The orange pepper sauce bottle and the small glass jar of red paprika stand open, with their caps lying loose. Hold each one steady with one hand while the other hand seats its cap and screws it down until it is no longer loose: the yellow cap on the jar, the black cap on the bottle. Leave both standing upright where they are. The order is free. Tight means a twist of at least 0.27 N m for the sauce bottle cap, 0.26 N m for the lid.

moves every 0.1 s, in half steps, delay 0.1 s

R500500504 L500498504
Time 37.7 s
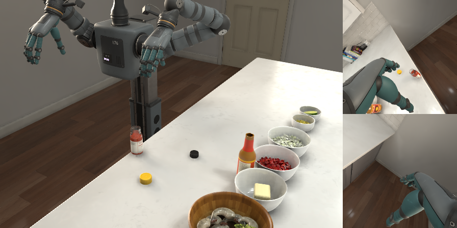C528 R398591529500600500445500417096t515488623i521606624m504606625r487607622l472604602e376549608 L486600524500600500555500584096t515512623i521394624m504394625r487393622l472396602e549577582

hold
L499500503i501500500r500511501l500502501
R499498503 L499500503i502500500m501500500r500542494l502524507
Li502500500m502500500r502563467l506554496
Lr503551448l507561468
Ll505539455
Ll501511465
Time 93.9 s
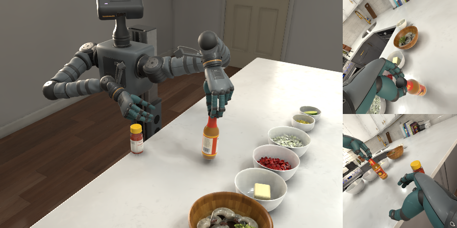C528 R482649534590542492492500400070t515505624i524589625m507589625r490540566l479540559e377645579 L535623484499600501471499596023t516472624i523435625m506433626r490457556l478458551e548606564

L553498444497490499500
L547500451499490498500
L541498457499490498500
L535498464497492499500
L528494469
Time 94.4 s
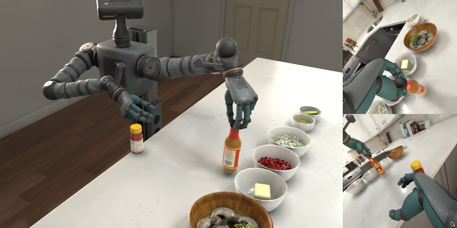C528 R482649534590542492492500400070t515505624i524589625m507589625r490540566l479540559e377645579 L549624469500600501461499592023t516472624i523435625m506433626r490457556l478458551e542604551

L515494483497498499500
hold
hold
hold
hold
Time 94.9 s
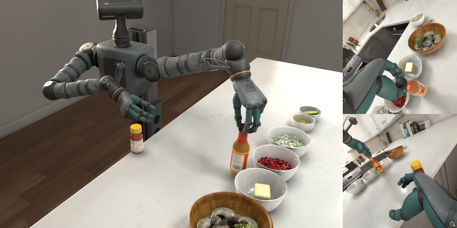C528 R482649534590542492492500400070t515505624i524589625m507589625r490540566l479540559e377645579 L553623464500600500459500591023t516472624i523435625m506433626r490457556l478458551e538601548

hold
L499500507
L497500510
hold
hold
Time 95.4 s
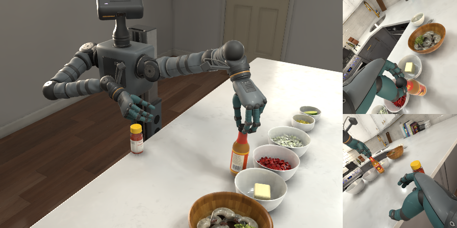C528 R482649534590542492492500400070t515505624i524589625m507589625r490540566l479540559e377645579 L553624464500600500459500591023t516472624i523435625m506433626r490457556l478458551e539601548

hold
hold
hold
hold
hold
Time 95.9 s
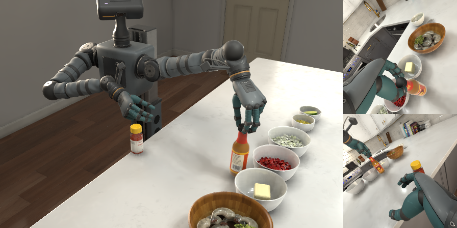C528 R482649534590542492492500400070t515505624i524589625m507589625r490540566l479540559e377645579 L553624464500600500459500591023t516472624i523435625m506433626r490457556l478458551e539602548

L507504501
L514510497502500499500
L515516494
L511516495
L509514501500498500500
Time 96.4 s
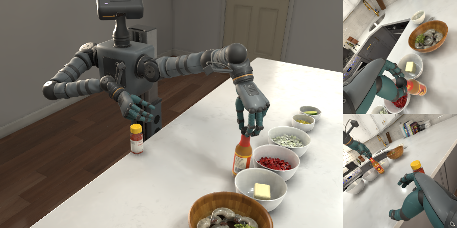C528 R482649534590542492492500400070t515505624i524589625m507589625r490540566l479540559e377645579 L556626462500600501459499591023t516472624i523435625m506434626r490457556l478458551e537601546

L505512502t500484495i499507498m500510496
L502508504
hold
hold
hold
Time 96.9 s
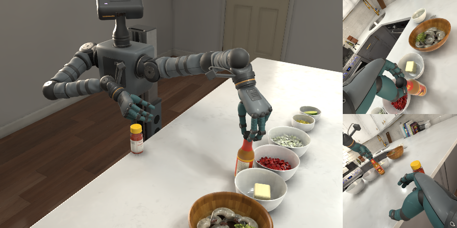C528 R482649534590542492492500400070t515505624i524589625m507589625r490540566l479540559e377645579 L557629461500600501459499591023t516472624i523435625m506434626r490457556l478458551e537603546

Lt500488497i499505499m500507497
Lt500496499i500502500m500502499
Lt500501500i500499500m500499500
L500502504502498499500t500501500i500499500m500499500
Lt500501500i500498500m500498500
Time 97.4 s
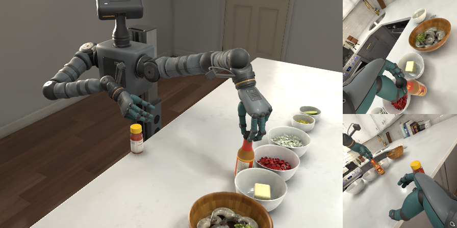C528 R482649534590542492492500400070t515505624i524589625m507589625r490540566l479540559e377645579 L557629461500600501459499591025t516474624i524435625m507433625r490457556l478458551e537603546

L498496505500502500500t500502500i500497500m500497500
L499470507t500505500i500494500m500494500r500501501l500501501
L496442510t500511500i500489500m500489500r500502504l500501504
L480430530t499516500i500485500m500486500l500501503
L468436550t499518500i500482500m500484500r500501507l501501506
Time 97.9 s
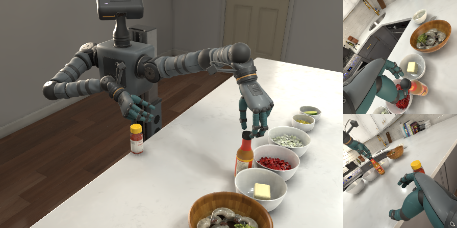C528 R482649534590542492492500400070t515505624i524589625m507589625r490540566l479540559e377645579 L557623462500600502459498591038t516480624i524428625m507426625r490458558l478459552e534598544

L467448561t500516500i500483500m500485500
L465462564r500500504l501501504
R501500502 L469474556r500500502
L475480545i500499500r500500502
L485488526
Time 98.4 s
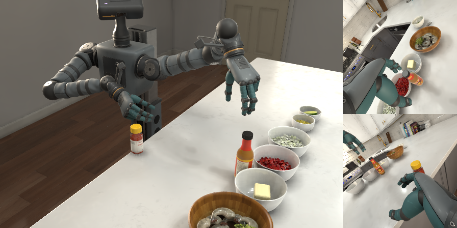C528 R482649534590542492492500400070t515505624i524589625m507589625r490540566l479540559e377645579 L549610476501600501459499591080t515501624i524406625m507406626r490459565l479461559e540597554

L494496511
hold
hold
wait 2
L499498503
hold
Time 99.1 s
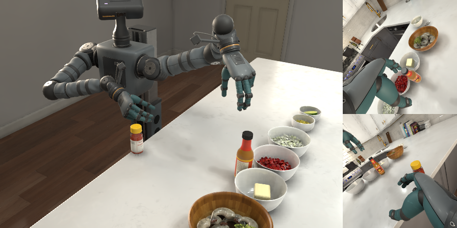C528 R482649534590542492492500400070t515505624i524589625m507589625r490540566l479540559e377645579 L547609479501600502459498591080t515501624i524406625m507406626r490459566l479461559e541597555

hold
hold
hold
hold
hold
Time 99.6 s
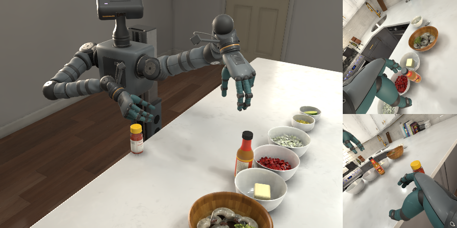C528 R482649534590542492492500400070t515505624i524589625m507589625r490540566l479540559e377645579 L547609478501600502459498591080t515501624i524406625m507406626r490459566l479461559e541597555

hold
hold
hold
hold
hold
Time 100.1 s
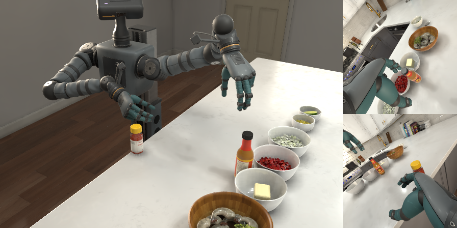C528 R482649534590542492492500400070t515505624i524589625m507589625r490540566l479540559e377645579 L547609478501600502459498591080t515501624i524406625m507406626r490459566l479461559e541597555

done
